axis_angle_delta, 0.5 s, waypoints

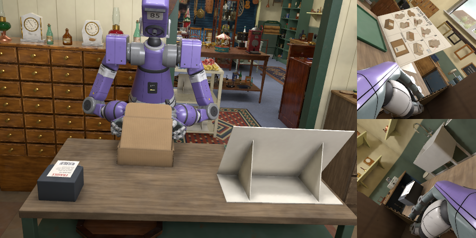R 485 -107 103, 92 38 -9, 37 -92 -12, 3, tips 14 40 124, 24 57 126, 6 58 124, -10 43 57. L 491 94 103, 89 -44 -9, -43 -90 12, 3, tips 15 -42 125, 24 -59 126, 7 -60 126, -10 -43 56. Base. Camera 1776 22 630, -94 7 -33, 5 100 7

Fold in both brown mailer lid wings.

right position: 0.1 0.1 0.5; rotation: 0.45 -0.29 0.84 0.2; gripper: 0.9; thumb: 0.0 -0.4 0.0; index: 0.0 0.3 0.0; middle: 0.0 0.4 0.0; ring: 0.0 0.0 0.1
left position: 0.0 0.0 0.4; rotation: -0.61 -0.77 -0.18 0.3; gripper: 0.9; thumb: 0.0 0.4 0.0; index: 0.0 -0.4 0.0; middle: 0.0 -0.4 0.0; ring: 0.0 0.1 0.0
base: 0.0 0.0 0.0
